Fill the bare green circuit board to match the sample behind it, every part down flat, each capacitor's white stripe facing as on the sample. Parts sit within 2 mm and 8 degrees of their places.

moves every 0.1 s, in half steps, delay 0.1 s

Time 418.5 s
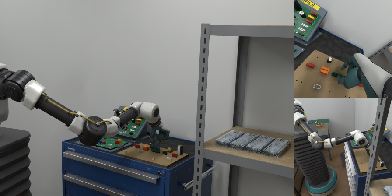C510 R515633692489598515566496575012t515527625i515566626m506543574r490540566l478540559e446596611

hold
hold
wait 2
R498508500t500506500i501493500
R498518500
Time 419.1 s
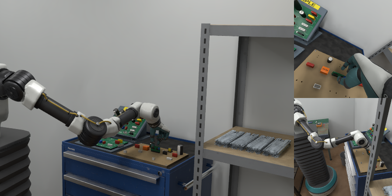C510 R515633692489598514566496575012t515528625i515566626m506543574r490540566l478540559e446597611

R496516498i501493500
R496506498t500505500i501493500
Rt500505500i501493500
Rt500505500i501493499
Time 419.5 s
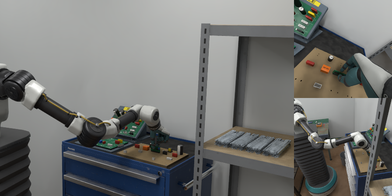C510 R515636692489598514566496575000t515536625i516556626m506543574r490540566l478540559e445598612

Rt500505500i500495499
Rt500505499
Rt500503499i500496499
Rt501506498i502491497m500500498r500500498l501500498
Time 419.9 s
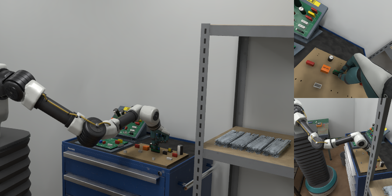C510 R515636692489598514566496575000t515539625i516553626m506543574r490540566l478540559e445598612

Rt501506498m500500497r500500497
Rt500508497i501491497m500500497r500500497l501500497
R498488500i501492497m500500497r500500497
R496480500m501500497r500500497l500500498
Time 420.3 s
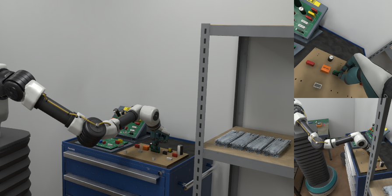C510 R515636692489598514566496575000t515538624i517550625m506544570r490540562l479540556e446597612

R492468501t501509498m501500497r500500497l500500498
R486462504i500495498m500500497r500500497l500501498
R465462512
R442468523i501496499m500500497r500501498l500501498
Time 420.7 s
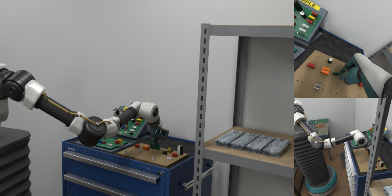C510 R513630693489598514566496575000t515537625i517549625m506544567r490540559l479540554e446596610

R421476533
R412482540
R404486543t502509497i501493498m500501499r499502499
R402490543
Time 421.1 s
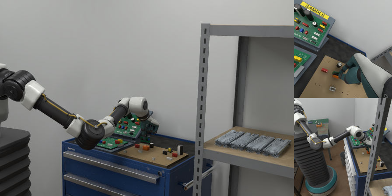C510 R497626700490598514566496575000t515539625i517551625m507544564r490541558l478541552e442602610

R400492545
R400494545
R400494545
R402496545
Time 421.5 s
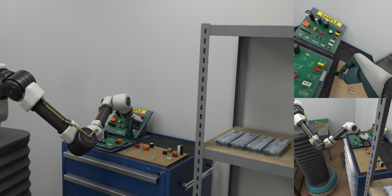C510 R477625709489598515566496575000t515539625i517551626m507545564r490543557l478541552e431613620

R400498545
R400498544
R400500544
R400502544
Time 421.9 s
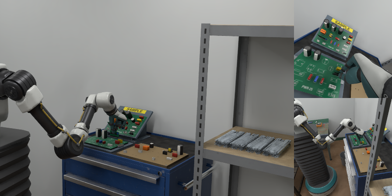C510 R457625719489598515566496575000t515539625i517551626m507545564r490543557l478541552e411622635

R406504543
R410508538
R421512533
R431514530
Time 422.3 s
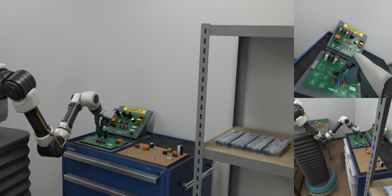C510 R438627727489598514566496575000t515539625i517551626m507545564r490543557l478541552e390624645

R448516522
R463518514
R479516506
R490512503
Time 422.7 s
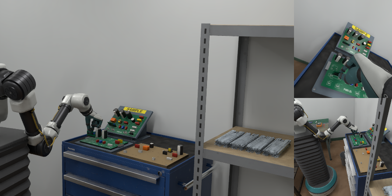C510 R428631732489598514566496575000t515539625i517551626m507545564r490543557l478541552e381624648

R496508500
hold
hold
hold
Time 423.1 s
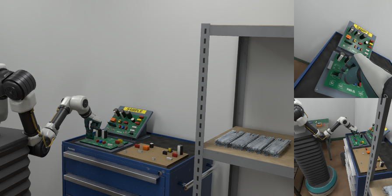C510 R428633732489598514566496575000t515539625i517551626m507545564r490543557l478541552e380624647

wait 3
R498498498496508502500
R500500500493516505500
R498500500
R498502498
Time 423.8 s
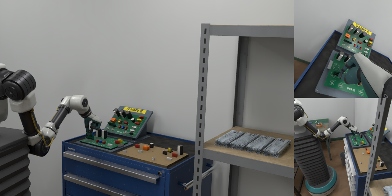C510 R428633732488599512571500571000t515539625i517551626m507545564r490543557l478541552e380623649

R498502498
R498500498
R498500498
hold
